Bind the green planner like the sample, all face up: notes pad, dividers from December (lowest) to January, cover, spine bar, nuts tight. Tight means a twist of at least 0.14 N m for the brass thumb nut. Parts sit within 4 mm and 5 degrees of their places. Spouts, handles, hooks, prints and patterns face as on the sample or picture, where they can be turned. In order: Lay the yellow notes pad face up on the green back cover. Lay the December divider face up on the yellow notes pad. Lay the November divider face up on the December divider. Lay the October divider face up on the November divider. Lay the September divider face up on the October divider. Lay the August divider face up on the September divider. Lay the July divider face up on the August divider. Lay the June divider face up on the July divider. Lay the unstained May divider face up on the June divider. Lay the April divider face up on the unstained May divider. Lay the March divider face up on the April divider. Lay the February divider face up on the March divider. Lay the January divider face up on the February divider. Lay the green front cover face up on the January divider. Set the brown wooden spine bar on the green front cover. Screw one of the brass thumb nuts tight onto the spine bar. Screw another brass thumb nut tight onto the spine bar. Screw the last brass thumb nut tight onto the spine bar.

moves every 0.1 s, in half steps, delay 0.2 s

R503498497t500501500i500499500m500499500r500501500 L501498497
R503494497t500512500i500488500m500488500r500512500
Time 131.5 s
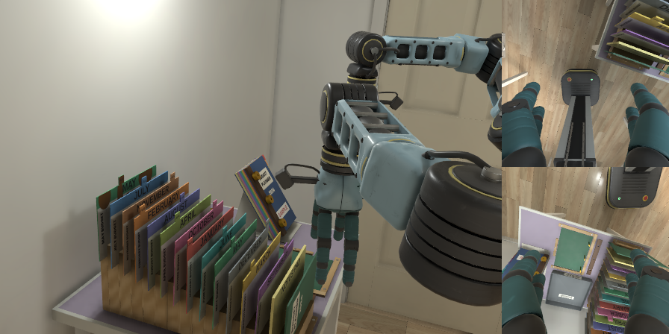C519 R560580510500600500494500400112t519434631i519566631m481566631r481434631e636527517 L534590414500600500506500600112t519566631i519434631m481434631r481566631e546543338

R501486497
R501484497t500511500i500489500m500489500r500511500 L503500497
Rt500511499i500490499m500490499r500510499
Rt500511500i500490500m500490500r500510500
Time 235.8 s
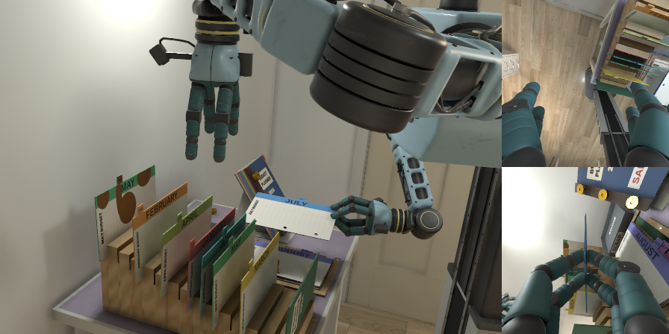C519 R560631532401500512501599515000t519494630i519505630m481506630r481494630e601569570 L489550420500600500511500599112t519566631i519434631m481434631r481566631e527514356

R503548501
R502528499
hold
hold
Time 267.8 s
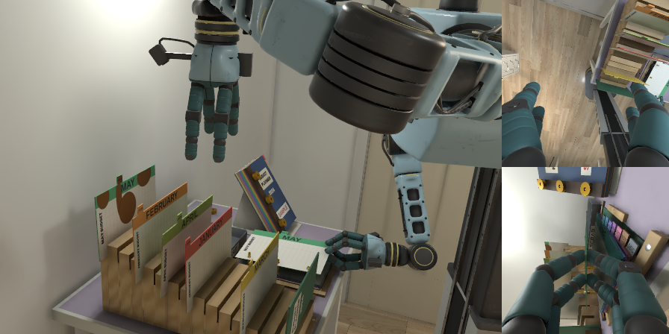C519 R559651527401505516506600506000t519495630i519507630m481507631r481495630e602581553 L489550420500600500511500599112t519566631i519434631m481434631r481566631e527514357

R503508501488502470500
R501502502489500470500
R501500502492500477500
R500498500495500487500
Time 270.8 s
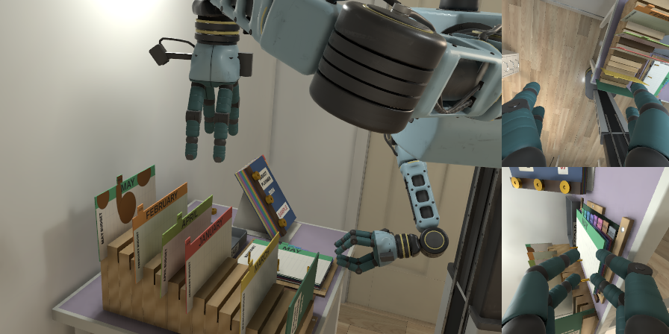C519 R566650524404526514526597499019t519486631i519521632m481514631r481485631e604576561 L489550420500600500511500599112t519566631i519434631m481434631r481566631e527514356

R470388498531470521500
R456386501531468521500
R448388501531468523500
R442388503531468523500
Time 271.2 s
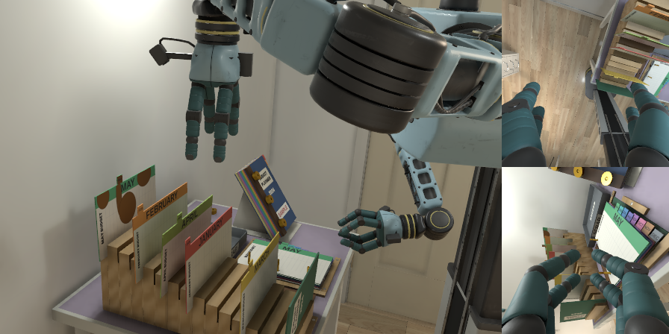C519 R564634523401517503517597517014t519486631i519516632m481514631r481485631e602569570 L489550420500600500511500599112t519566631i519434631m481434631r481566631e527514356

R442388503531468523500
R440388504531466523500
R440386504531466523500
R440388504531468523500
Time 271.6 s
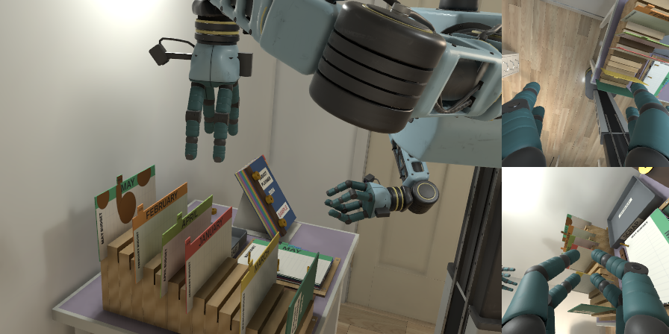C519 R555615523401506487501593536014t519486631i519515632m481514631r481485631e598556581 L489550420500600500511500599112t519566631i519434631m481434631r481566631e527514356

R439386502531468523500
R441388501531468523500
R441388501533468522500
R439394502533468522500
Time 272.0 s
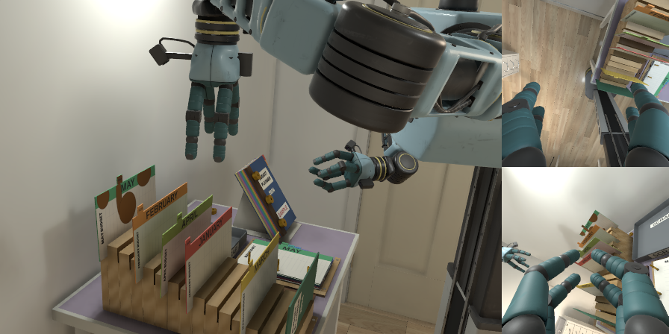C519 R544595523405499468482584551014t519486631i519515632m481514631r481485631e595538589 L489550420500600500511500599112t519566631i519434631m481434631r481566631e527514356

R438412498533468522500
R437436494531468521500
R433468491531468521500
R430494486531468521500
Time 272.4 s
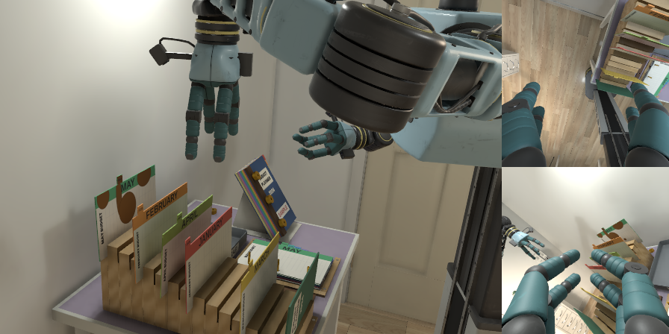C519 R533578523413496450462570561014t519486631i519515632m481514631r481485631e595517591 L489550420500600500511500599112t519566631i519434631m481434631r481566631e527514356

R427514485531468521500
R426522483532470519500
R425526484532470519500
R425528484532470519500
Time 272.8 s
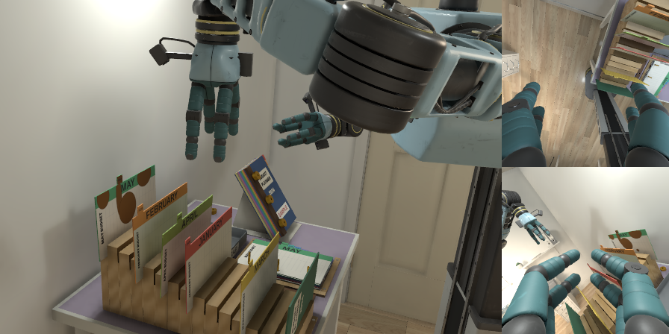C519 R522575520426496433442552562014t519486631i519515632m481514631r481485631e594516591 L489550420500600500511500599112t519566631i519434631m481434631r481566631e527514356

R425528484533470520500
R425528484533470520500
R424526482532470519500
R424526482534472518500
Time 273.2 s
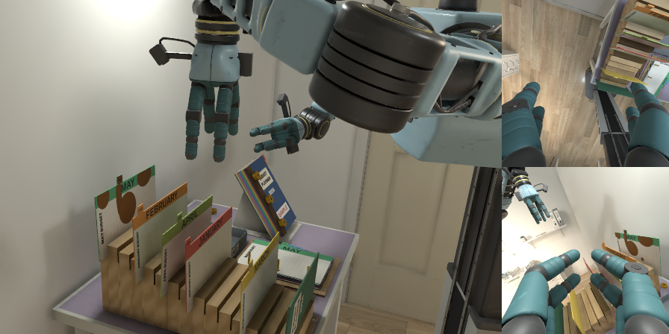C519 R509580517440502420425533557014t519486631i519515632m481514631r481485631e590527592 L489550420500600500511500599112t519566631i519434631m481434631r481566631e527514356

R426528481534472518500e433552483
R430532482532472519500
R441538482526476514500
R454548484521482512500
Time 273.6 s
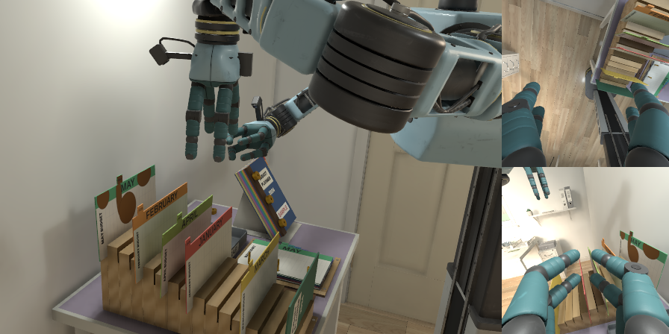C519 R496585514454511412413514547014t519486631i519515632m481514631r481485631e581539589 L489550420500600500511500599112t519566631i519434631m481434631r481566631e527514356

R472562486513490508500
R487572488508494504500
R496574489
R498570488
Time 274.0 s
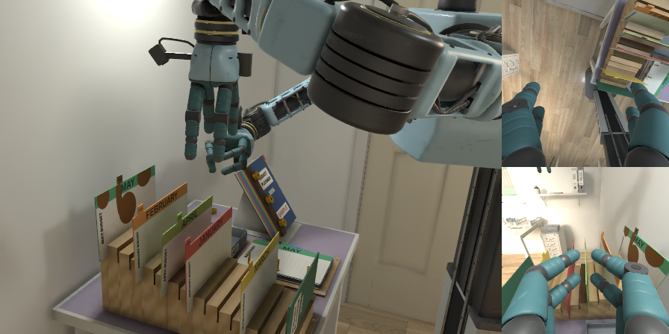C519 R486593512464519409407501537014t519486631i519515632m481514631r481485631e570546585 L489550420500600500511500599112t519566631i519434631m481434631r481566631e527514356

R497560486
R497550484
R496542482
R495536480
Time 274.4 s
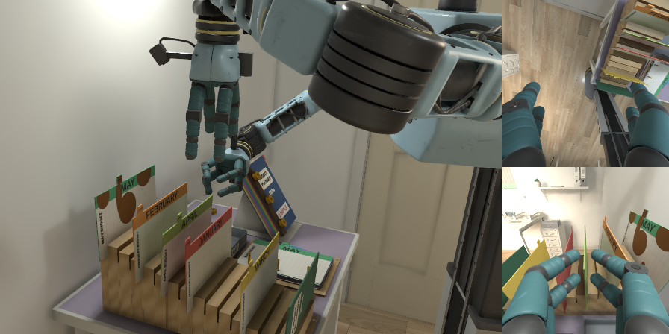C519 R485605510465520408406500535014t519486631i519515632m481514631r481485631e566553580 L489550420500600500511500599112t519566631i519434631m481434631r481566631e527514356

R495530480
R497526484
R498520488
R499512492
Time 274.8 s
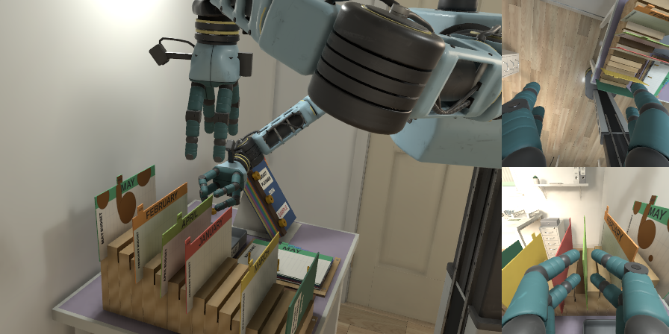C519 R484612506465520408407500536014t519486631i519515632m481514631r481485631e563557577 L489550420500600500511500599112t519566631i519434631m481434631r481566631e527514356

R501506496
hold
hold
hold
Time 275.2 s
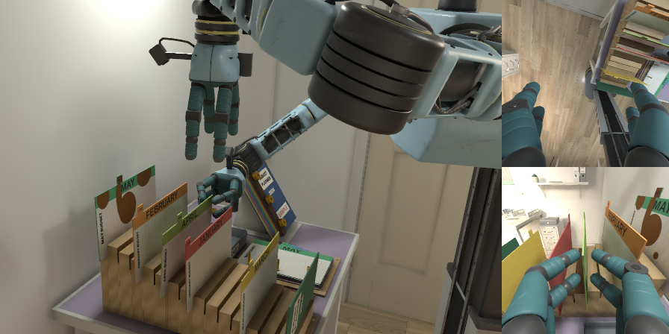C519 R484615505465521409407500536014t519486631i519515632m481514631r481485631e562559575 L489550420500600500511500599112t519566631i519434631m481434631r481566631e527514356

Rt500506500i500494500m500495500r500504501
hold
Rt500506500i500494500m500495500r500504500
Rt500506500i500494500m500495500r500506500
R502496499i500494500m500495500r500506500
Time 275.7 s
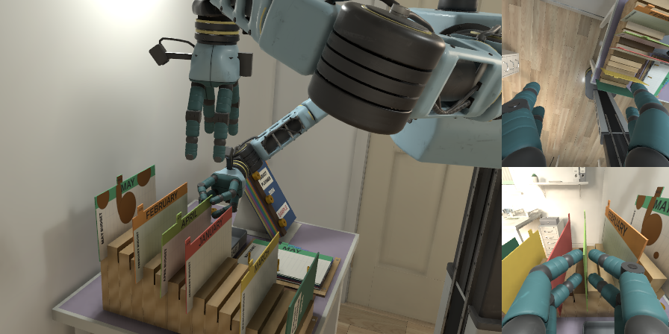C519 R484615505465521409407500536004t519491631i519511632m481511631r481488631e562559575 L489550420500600500511500599112t519566631i519434631m481434631r481566631e527514356

R502488499t500501500i500497500m500499500
R502476499t500506497i500491496m500492496r500506497
R503454501t500515491i500478487m500479488r500518489
R503430503t500523486i500468477m500468479r500529480
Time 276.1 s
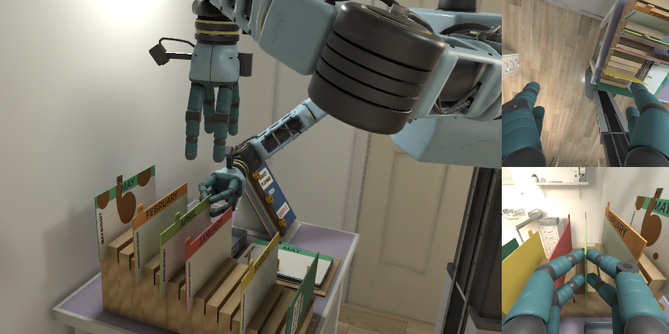C519 R483614505465521409407500536000t519493632i519508633m481509632r481493632e562559575 L489550420500600500511500599112t519566631i519434631m481434631r481566631e527514356

R504402505t500524485i500466475m500467477r500530478
R507384508
R508372512t500523486
R510366516
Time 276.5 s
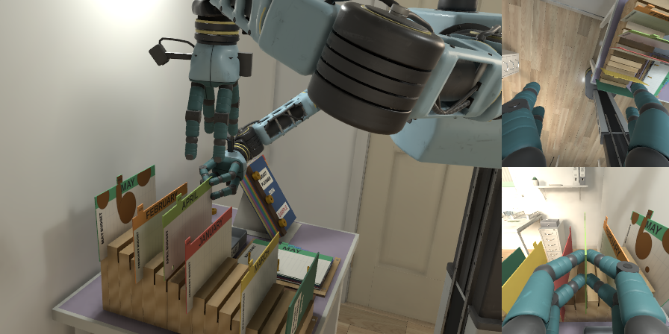C519 R484602505465521409407500536000t519495631i519506631m481506630r481495630e564553580 L489550420500600500511500599112t519566631i519434631m481434631r481566631e527514356

R513368519498500501500
R518376521496502499500
R528400526490508497500
R540426529483512493500
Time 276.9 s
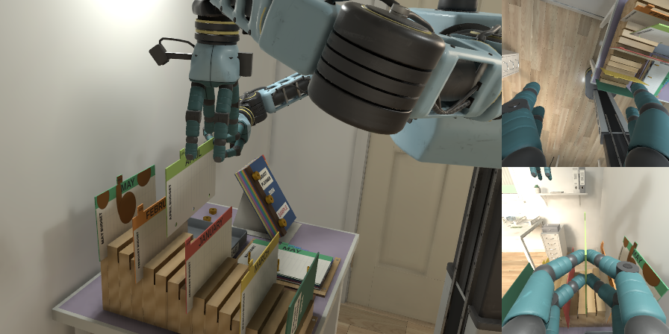C519 R485579508464521409407500537000t519495631i519506631m481506630r481495630e569541587 L489550420500600500511500599112t519566631i519434631m481434631r481566631e527514356

R556460533475518490500
R568484538470522487500
R575500540466526487500
R577506539466528487500
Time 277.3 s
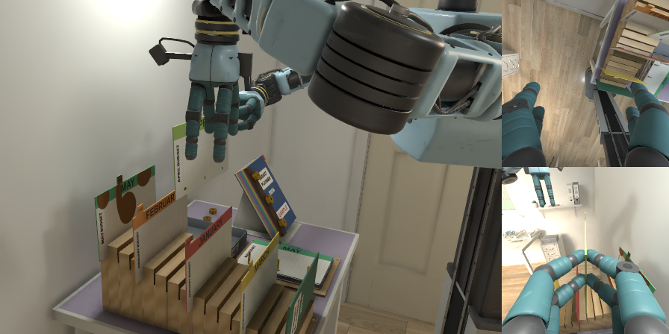C519 R492567514458514411410508544000t519495631i519506631m481506630r481495630e579532591 L489550420500600500511500599112t519566631i519434631m481434631r481566631e527514356

R577510539466530487500
R577512539465530485500
R576516535465530485500
R576522531465530485500
